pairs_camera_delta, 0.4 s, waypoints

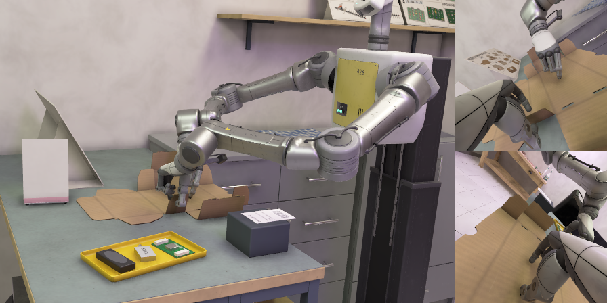R -122 124 1718, -22 96 14, 32 21 -92, 31, tips 13 16 133, 17 78 135, 7 47 76, -11 44 67. L -151 140 1539, -12 93 34, 59 35 -73, 16, tips 16 -28 123, 18 -73 124, 7 -47 80, -11 -43 71. Base. Camera 522, 6 -97 -22

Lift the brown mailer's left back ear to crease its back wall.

R: position x=+0 y=+11 z=+2 rotation rx=-0.8 ry=-0.2 rz=-0.8 grip=+1 thumb thumb_x=+0 thumb_y=+3 thumb_z=+0 index index_x=+0 index_y=+6 index_z=+1 middle middle_x=+0 middle_y=+0 middle_z=-3 ring ring_x=+0 ring_y=+1 ring_z=-2 | L: position x=-1 y=+1 z=-1 rotation rx=+0.0 ry=-0.1 rz=+0.0 grip=-9 thumb thumb_x=+1 thumb_y=-7 thumb_z=+0 index index_x=+0 index_y=+5 index_z=+0 middle middle_x=+0 middle_y=+0 middle_z=+0 ring ring_x=+0 ring_y=+0 ring_z=+0 | base forward=+0 left=+0 turn_left=+0.0
